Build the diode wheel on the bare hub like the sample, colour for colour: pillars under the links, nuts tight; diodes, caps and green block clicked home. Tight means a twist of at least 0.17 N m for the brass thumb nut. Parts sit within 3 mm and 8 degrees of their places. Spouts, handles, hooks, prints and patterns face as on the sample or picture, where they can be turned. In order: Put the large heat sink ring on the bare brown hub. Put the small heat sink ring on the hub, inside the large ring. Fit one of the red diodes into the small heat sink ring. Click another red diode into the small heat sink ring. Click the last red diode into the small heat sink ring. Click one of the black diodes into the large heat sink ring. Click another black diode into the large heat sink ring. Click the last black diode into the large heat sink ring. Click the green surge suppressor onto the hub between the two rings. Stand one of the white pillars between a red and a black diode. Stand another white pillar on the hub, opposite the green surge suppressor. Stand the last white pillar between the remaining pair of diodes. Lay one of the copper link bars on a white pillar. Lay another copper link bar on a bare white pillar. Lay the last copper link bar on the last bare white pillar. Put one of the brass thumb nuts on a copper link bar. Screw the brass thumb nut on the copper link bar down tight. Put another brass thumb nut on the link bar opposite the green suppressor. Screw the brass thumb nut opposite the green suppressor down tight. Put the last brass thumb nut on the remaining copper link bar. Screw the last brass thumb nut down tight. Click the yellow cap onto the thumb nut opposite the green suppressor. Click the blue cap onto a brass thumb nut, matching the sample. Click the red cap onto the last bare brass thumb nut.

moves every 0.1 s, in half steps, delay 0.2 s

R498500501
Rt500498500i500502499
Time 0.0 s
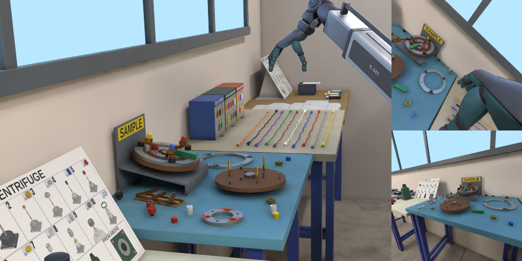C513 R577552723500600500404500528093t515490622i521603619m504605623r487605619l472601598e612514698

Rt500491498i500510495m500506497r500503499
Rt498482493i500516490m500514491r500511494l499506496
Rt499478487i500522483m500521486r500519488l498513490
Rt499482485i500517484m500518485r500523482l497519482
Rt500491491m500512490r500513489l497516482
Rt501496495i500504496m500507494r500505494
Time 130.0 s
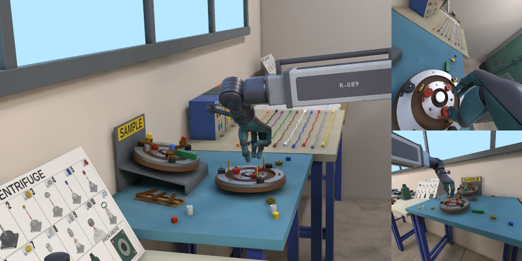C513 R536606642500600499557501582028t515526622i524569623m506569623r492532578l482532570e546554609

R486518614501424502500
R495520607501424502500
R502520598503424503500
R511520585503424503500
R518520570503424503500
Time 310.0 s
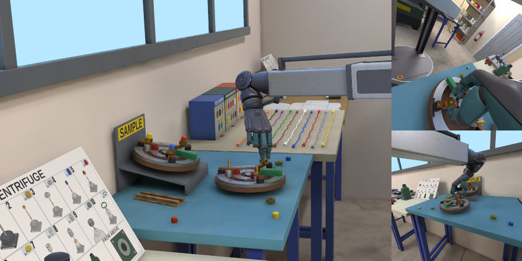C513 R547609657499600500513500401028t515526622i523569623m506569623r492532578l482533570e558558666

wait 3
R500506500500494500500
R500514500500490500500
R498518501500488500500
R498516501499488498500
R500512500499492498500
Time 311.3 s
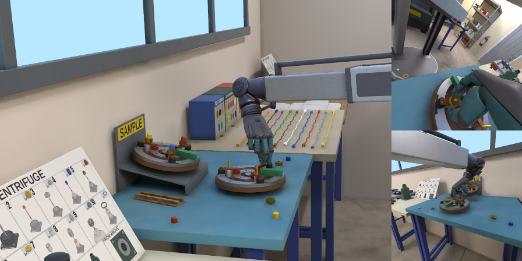C513 R547613657500600500522500403028t515526622i523569623m506569623r492532578l482532571e555561666

R500500500500506500500i500496500m500495500
R500500500500508500500t500504500i500495500m500495500
R500500500500514500500t500499500i500496500m500499500
R498502501500520500500i500495499
R498502501500538500500t501507498i500498499m500496498r500499499l501500499
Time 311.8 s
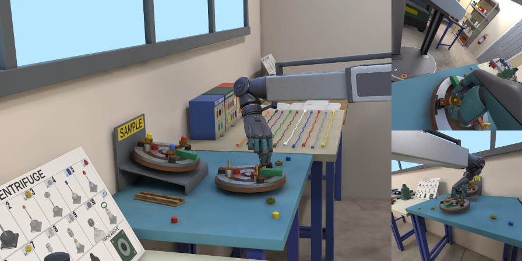C513 R547613657500600500518500402020t514530622i523565623m506564623r492532578l482532571e556561666

R500500500500556500500t502513496i499495499m500493497r500499496l501499496
R500500500500578500500t502512497l502499496
R500500500500594500500t503512497i499493499m500493498r500499496l502499496
R500500500501600502500t503514496i499492498r500499496l502500496
R500502500501602502500t503515495i498491498m499492497r500499496l501499496
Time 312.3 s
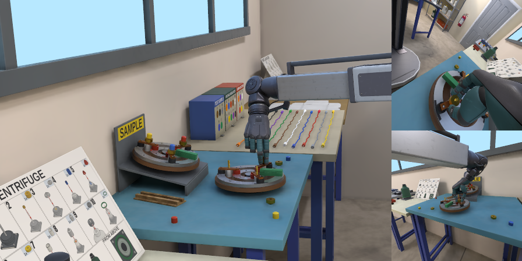C513 R547614657500600500483500402017t514531621i524563623m506563623r492531576l482532568e568561666

R500502500501604502500t503517494m499491497r500499496l501499496
R500502500501604502500r500499496l501499496
R500502500502602499500r500499496
R500502500502602499500i499491498r500499496l500500498
R500502500503604501500m500492496r500499496
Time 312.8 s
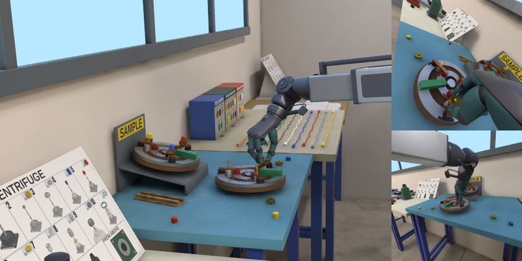C513 R547614657500600499406500466016t514531622i524563623m506562623r492529570l484530561e588561651

R500500500503602501500
R500500500502600499500r500500496l500501499
R500502500502598499500
R498500501502600499500
R498500501501602497500
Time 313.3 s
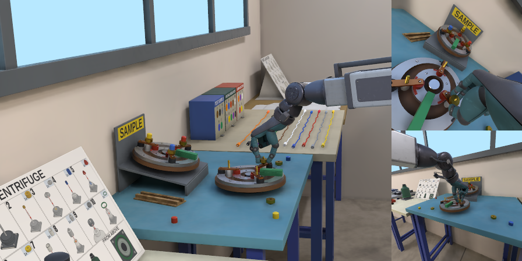C513 R547614657500600498419501559016t515532622i524563623m506562623r492528566l483530558e591561628

R498500501503602497500
R500500500503602497500
R501500502501604497500
R499500503499604498500
R498500501499602498500
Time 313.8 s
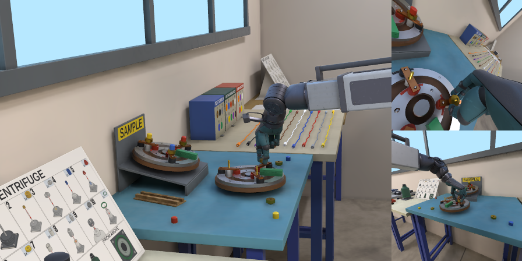C513 R547614657498600499501501600016t515532622i524563623m506562622r492528564l483531557e573561616

R500500500499602496500
R500500500499602496500
R498500501499602496500
R499500503499592498500
R501500502497578499500
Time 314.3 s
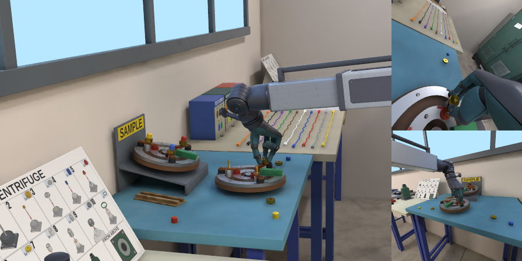C513 R547614657498600500578501563016t515531622i524562623m506561622r492528564l483531557e549561626

R500500500497548499500
Rt502517494m500493498l501500500
Rt501514495i498493498m500495498
Rt501512496i498494498m500496499
Rt501510497i498495499
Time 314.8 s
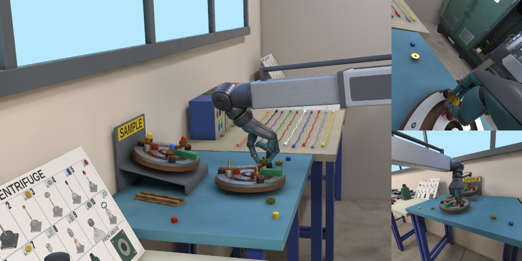C513 R547614657500600500600500501016t515531622i524562623m506562622r492528564l483531557e541562639

R500500500500498500500t500504499i500498500m500499500
R500500500500496500500t500501500i501500500m500500499r500500501l500500501
R498500501500492500500t501500500i501500500m500501500r500500501l500500501
R498500501500484500500i500501500r500500499l500500501
R500500500500470500500t500499499m500501500r500500499l500500499
R500500500500456500500t499497500i499503500m500503500
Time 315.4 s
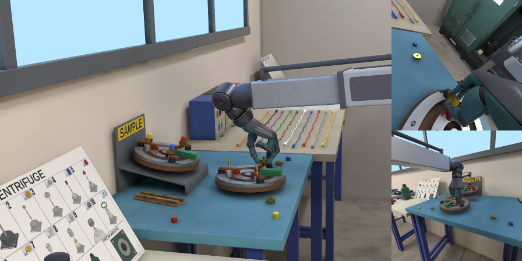C513 R547614657500600500600500506019t515529622i525564623m506563623r493528565l483531557e541562638

R498500501501432502500t499495500i499507500m500506500r500500503l500500502
R498500501501408502500t500496500i500505500r499501506l500500509
R500500500502396499500t500499500l500500506
R500502500502394499500r499503506l500501509
R500502500501396502500m501500500r499502505
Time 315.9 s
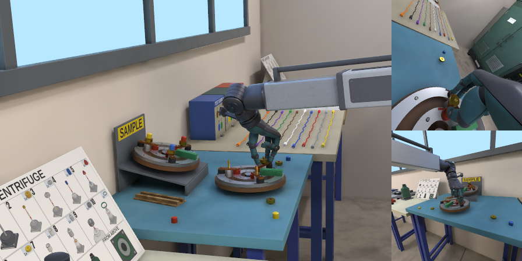C513 R547614657499600499584501555028t515525622i524569623m506568623r492529568l483530560e548561626

R500502500501396502500t499500500l500501505
R500500500503394501500r500500502
R500502500501394502500r500500502l500501502
R501500502501396502500r500500502l500501502
R501500502501396502500l500501502
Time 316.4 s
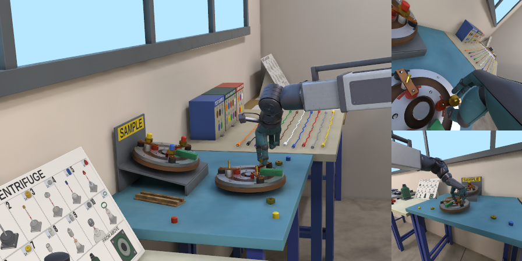C513 R547614656501600499489501599028t515526622i524569623m507569623r491531576l482531568e572561616

R501500502499398503500i499500500
R499498503499400503500
R499498503499398503500
R499500503499396503500
R497500503497396503500
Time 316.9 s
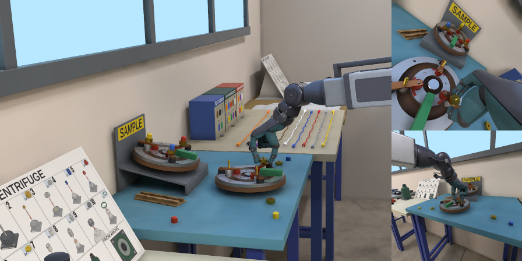C513 R548614656502600500412501547028t515526622i523570623m507569623r491531578l482532570e590561628

R497498503497396503500
R499498503496394501500
R498500501497394499500
R498500501497396499500
R498500501497396499500
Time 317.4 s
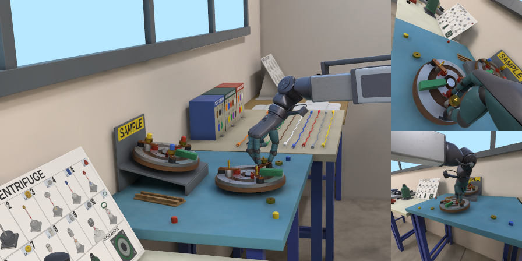C513 R547614656500600501408500461028t515526622i523569623m507569623r491531578l482532570e588561652

R497500503497394499500
R497502503497394499500
R498500501497404497500
R497498499497418497500
R498498501497448499500
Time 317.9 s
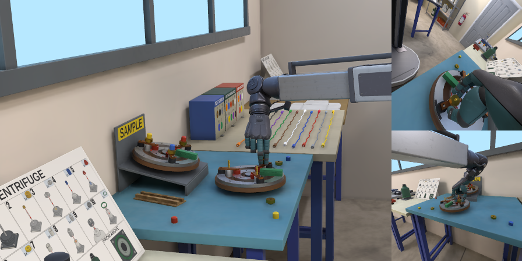C513 R547614657499600501491501400028t515526622i523570623m507568623r491531578l482532570e566561666

R498500501499480498500
hold
hold
R500500500499502498500i500497500m500499500
R500500500500504500500t500504500i500494500m500495500
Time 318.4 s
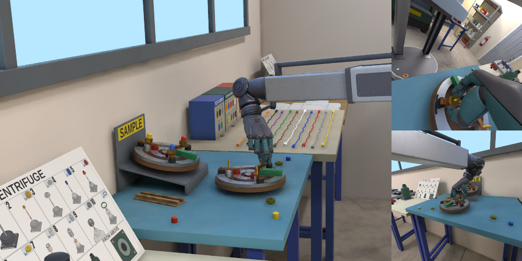C513 R547614657500600500523500403028t515526622i523570623m507569623r491531578l482532570e556562666

R498500501500506500500i500493499
R498500501500508500500t500504500i500493499m500495500
R498500501500514500500t500504500i500497500m500495500
R500500500500522500500t500502499i500499500m500498499
R501500502500538500500t501509497i499496499m499496498r500499497l501500499
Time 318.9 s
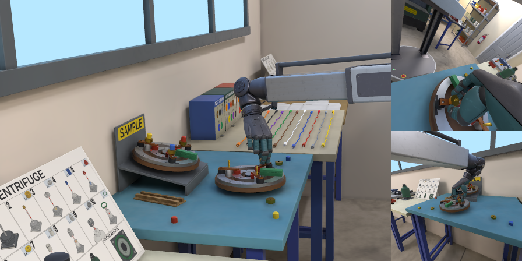C513 R547614657500600500517500401019t515529622i524563623m507564623r491531578l482532570e556562666

R499500503500556500500t502512496i499494499m499494497r500499496l502499496
R500500500500578500500t502512496r500499496
R500500500500594500500t502513496i499492498m500493497r500499496l502499496
R500500500501600502500t502511496i499493498m500495498r500499496l501499496
R500500500501602502500t503513496m500494498r500499496l501499496
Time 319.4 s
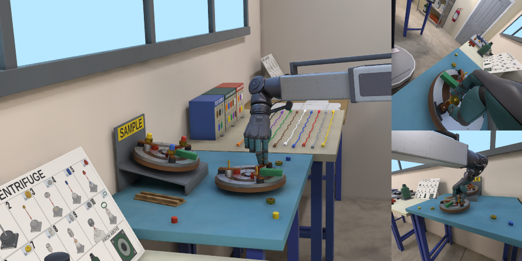C513 R547614657500600500474500404017t515531621i524563623m506563622r491530575l483531566e568562666

R500500500501602502500t503515495i498492498m500493498r500499496l501499496
R500500500501602502500i498491498m500493497r500499496l501500497
R500500500502602499500r500499496
R500502500502604499500r500499496l500501498
R500502500503604501500
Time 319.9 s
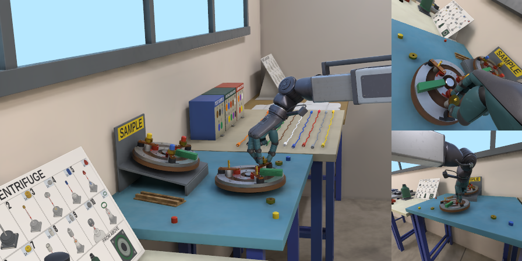C513 R547614657500600499406500466016t515532621i524563623m506563623r492529570l484530560e588561651

R499500498502602499500r500500496l500501498
R497500499502600499500
R498500501502598499500
R498500501504600499500
R498500501503602497500i498490497r500501498
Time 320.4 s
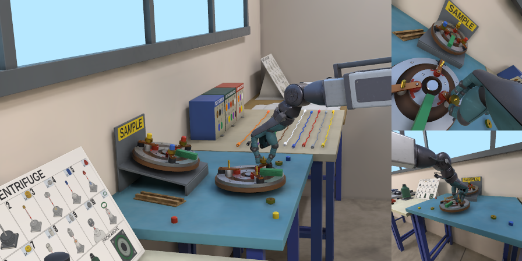C513 R547614657500600498419501559016t515532621i524563623m506563622r492528566l483531557e591561628

R498500501501602497500
R498500501501602497500
R498500501501602497500
R499500503501604497500
R499500503501604496500
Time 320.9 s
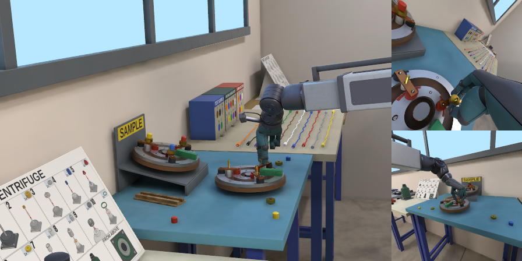C513 R547614656498600499511501599016t515532621i524563623m506563622r492529565l483531556e573561617

R499500503499602496500
R498500501499604496500
R500500500499602496500
R499500503499592496500
R499498503497578499500
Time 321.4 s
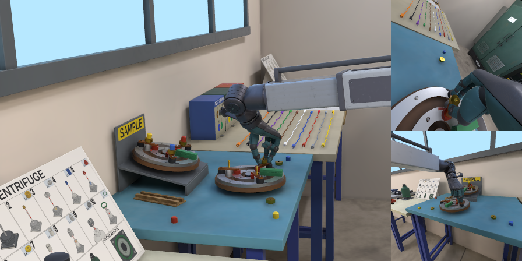C513 R547614656498600500588501547016t515531621i524563622m506562622r492529565l483531556e549562626

R500498500497548499500
hold
R500498500499504498500t503513495i498492498m500495498r500500498
Rt502510497i498493499m500497499
hold
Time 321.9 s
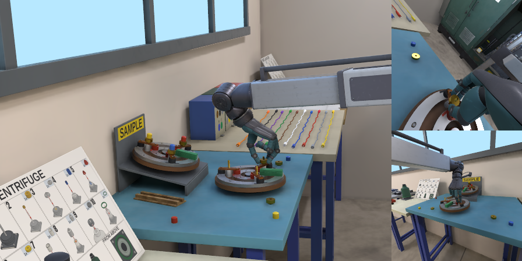C513 R547614657499600500600501502016t515531621i524562622m506562622r492529565l483531556e541562639

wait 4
R500498500
hold
hold
R500498500500498500500t501506498i499496499m500498499r500500499
R500498500500494500500t500501500i500499500m500499500r500500499
R500498500500490500500t500499500i500501500m500501500r499500500
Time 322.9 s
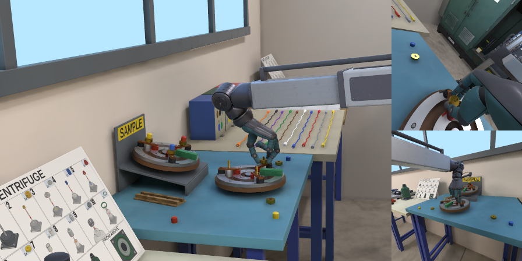C513 R547614657500600500600500501017t515531622i523562623m506563622r492529564l483531556e541562639

R500498500500484500500r499500500
R498500501500470500500t500499500i500501500m500502500r500500499
R498500501500454500500i500501500r500500499
R500500500500428500500t500496500i500505500m500505500
R500500500500406500500i500506500m500505500r500501506l499501504
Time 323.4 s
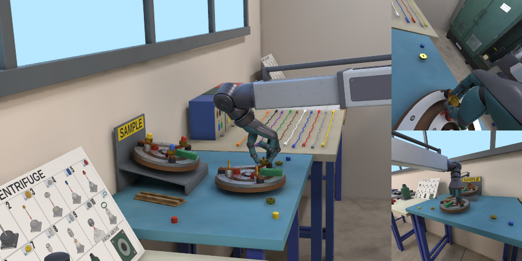C513 R547614657500600500598500520021t515528622i524564623m506565622r492529565l483531556e542562635

R500500500500398500500i500505500r500501507l499500506
R500500500500396500500i500502499r500501504l500500510
R500500500503394501500r499502507l500501507
R499502498503394501500r499501503l500500506
R499500498501394502500t499500500r500501503l500500505
